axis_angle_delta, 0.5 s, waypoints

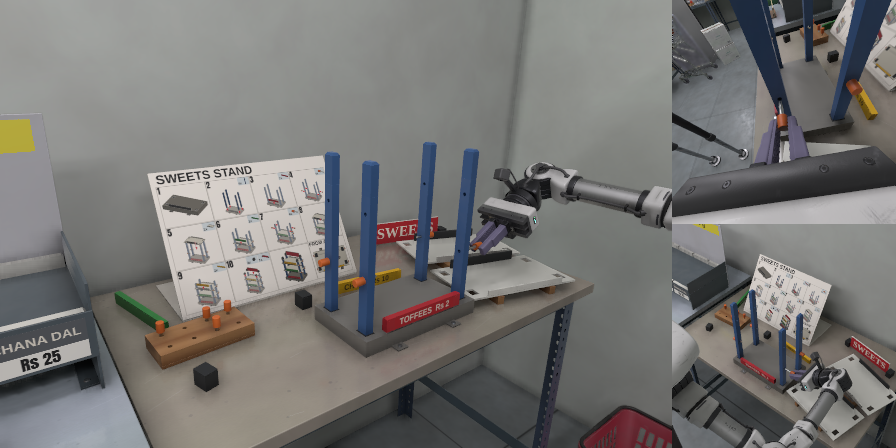R 658 -125 127, 0 86 -50, 100 0 -1, 13. Base. Camera 109 634 457, 77 -56 -31, -58 -81 1

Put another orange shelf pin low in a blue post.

position: 0.0 1.2 0.1; gripper: 0.0
base: 0.0 0.0 0.0
